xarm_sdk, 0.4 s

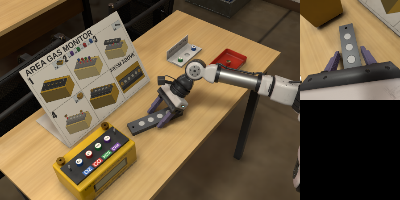R 767 -82 19, 29 63 -72, 92 -40 1, 63. Base. Camera 276 502 925, 45 -51 -73, -77 -63 -4
arm.set_servo_cartesian([767.1, -81.8, 18.6, 179.1, -43.8, 66.9])
arm.set_gripper_position(490)
base.move(0.0, 0.0, 0.0)

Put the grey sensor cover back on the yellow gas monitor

arm.set_servo_cartesian([767.1, -81.9, 18.4, 179.1, -44.0, 66.9])
arm.set_gripper_position(289)
base.move(0.0, 0.1, 0.0)
